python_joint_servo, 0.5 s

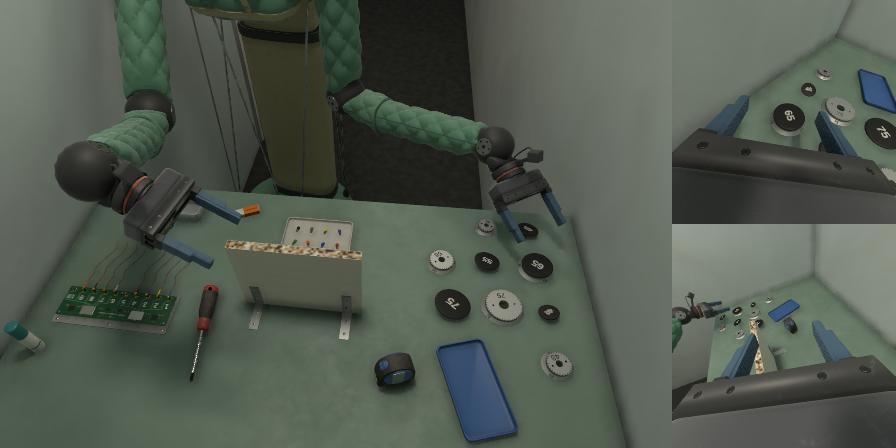R joints 35 -9 -26 86 60 -76 133, 806 281 327, 5 92 -40, 100 -6 1, 76. L joints -4 -2 59 110 28 -43 150, 456 801 82, 70 59 -39, 63 -78 -4, 93. Torso joints 856. Camera 1135 583 843, -59 -21 -78, -28 96 -5
right.servo_j([0.613, -0.156, -0.459, 1.501, 1.055, -1.319, 2.316])
right.gripper.move(0.076)
left.servo_j([-0.072, -0.034, 1.038, 1.921, 0.495, -0.754, 2.625])
left.gripper.move(0.093)
torso.move(0.856)

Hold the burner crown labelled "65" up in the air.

right.servo_j([0.636, -0.185, -0.514, 1.491, 1.000, -1.340, 2.364])
left.servo_j([0.089, -0.066, 1.099, 1.854, 0.349, -0.852, 2.632])
